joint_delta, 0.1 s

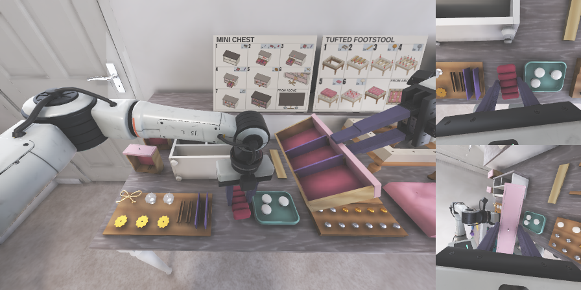R joints 78 81 -63 96 -38 88 -159, 401 -282 264, 0 82 -58, 0 -58 -82, 49. L joints 94 3 -96 95 -86 83 99, 373 -64 67, 0 -2 -100, 14 -99 2, 49. Torso joints 293. Base. Head 0 42. Camera 154 0 489, 74 0 -67, 0 -100 0

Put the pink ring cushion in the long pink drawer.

R500501500500502500499490 L530535556528532514369490 B500500500
